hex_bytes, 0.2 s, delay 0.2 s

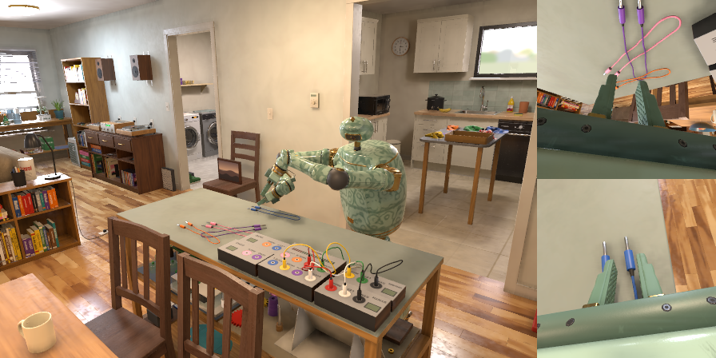R -61 714 1961, -67 59 45, 56 2 83, 27. L -39 562 1687, -56 82 5, -11 -1 -99, 27. Base. Camera 758, -1 28 96, 100 3 0

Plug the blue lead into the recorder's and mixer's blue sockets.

7AF80A89E800800800C06800800800800800800C20800800800
